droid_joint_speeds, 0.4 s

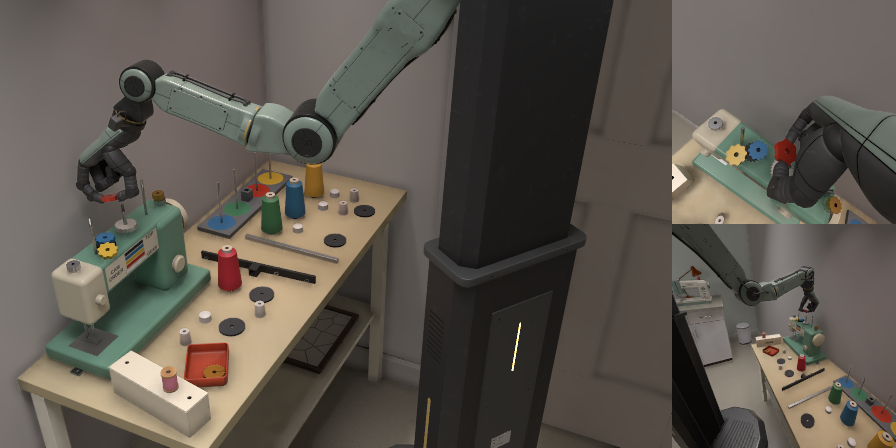R joints -47 29 78 7 -83 9, 476 505 300, -30 -2 -96, 71 67 -23, 19, tips 22 31 128, 23 83 130, 8 54 76, -14 51 67. Torso joints 841. Base. Camera -918 764 1102, 74 -41 -54, -48 -88 0

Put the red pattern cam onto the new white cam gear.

[0.04, -0.25, 0.31, 0.06, 0.33, -0.64, 0.87, 0.000, 0.000, 0.000, 0.000, 0.000, 0.000, 0.001, -0.002, 0.003, 0.000, 0.000, 0.000, 0.000, 0.000, 0.000, 0.000]
